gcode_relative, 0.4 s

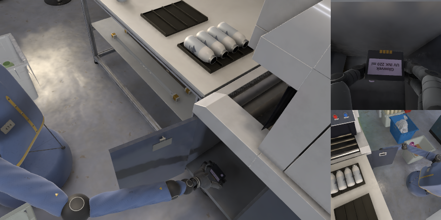R 1234 21 354, 68 59 -44, -66 75 0, 85, tips 0 -57 176, 15 50 178, -15 50 178. Camera 964 -605 1643, -5 62 -78, 99 14 5

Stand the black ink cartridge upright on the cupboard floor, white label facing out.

G91 G1 X0.1 Y0.1 Z-32.9 A0.0 B0.0 C0.0 S70.0
